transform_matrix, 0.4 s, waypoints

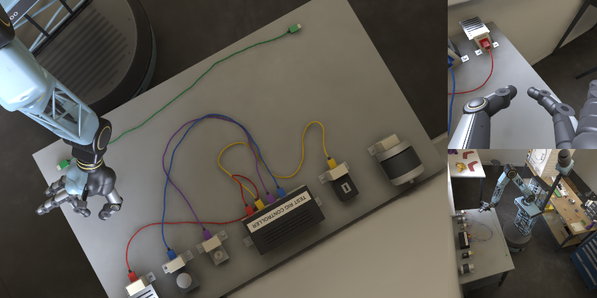R 615 -268 80, 37 -54 -76, -81 -58 2, 20, tips 0 -23 176, 30 125 157, 0 20 178, -30 125 157. Base. Camera 820 -11 1486, -6 6 -100, 72 70 0
matrix: 0.447 -0.814 0.370 0.615 -0.609 -0.580 -0.540 -0.268 0.655 0.016 -0.756 0.080; gripper: 0.020; thumb: 0.000 -0.023 0.176; index: 0.030 0.125 0.157; middle: 0.000 0.020 0.178; ring: -0.030 0.125 0.157
base: 0.000 0.000 0.000

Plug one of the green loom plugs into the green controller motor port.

matrix: 0.152 -0.986 0.072 0.503 -0.742 -0.162 -0.650 -0.233 0.653 0.046 -0.756 0.076; thumb: 0.000 -0.024 0.176; index: 0.030 0.124 0.156
